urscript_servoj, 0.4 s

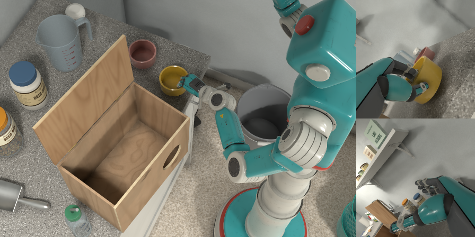R joints 39 33 13 106 86 -63 69, 391 -177 384, 18 97 13, 98 -18 -2, 63, tips 10 -8 81, 14 69 82, 3 70 83, -8 70 80, -19 69 68. L joints 26 9 -55 87 -29 -40 59, 396 -48 46, 51 -18 -84, -79 28 -54, 3, tips 12 -23 82, 14 -38 83, 3 -34 82, -8 -33 81, -19 -41 72. Torso joints 485. Camera 90 702 1374, 19 -42 -89, -91 -42 1
servoj([0.6753, 0.5846, 0.2329, 1.8459, 1.5015, -1.0976, 1.2036]) # right
rq_move(0) # right
set_thumb([0.010, -0.008, 0.081]) # right
set_index([0.014, 0.069, 0.082]) # right
set_middle([0.003, 0.070, 0.083]) # right
set_ring([-0.008, 0.070, 0.080]) # right
set_little([-0.019, 0.069, 0.068]) # right
servoj([0.4502, 0.1622, -0.9586, 1.5115, -0.5060, -0.7056, 1.0219]) # left
rq_move(242) # left
set_thumb([0.012, -0.023, 0.082]) # left
set_index([0.014, -0.038, 0.083]) # left
set_middle([0.003, -0.034, 0.082]) # left
set_ring([-0.008, -0.033, 0.081]) # left
set_little([-0.019, -0.041, 0.072]) # left
set_torso([0.485])

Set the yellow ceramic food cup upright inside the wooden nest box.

servoj([0.6740, 0.5845, 0.2339, 1.8464, 1.5022, -1.0976, 1.2030]) # right
servoj([0.5153, 0.2321, -0.9414, 1.9244, -0.3743, -1.0911, 0.8830]) # left
rq_move(255) # left
set_thumb([0.011, -0.041, 0.075]) # left
set_index([0.014, -0.027, 0.079]) # left
set_middle([0.003, -0.032, 0.080]) # left
set_ring([-0.007, -0.030, 0.079]) # left
set_little([-0.019, -0.040, 0.072]) # left
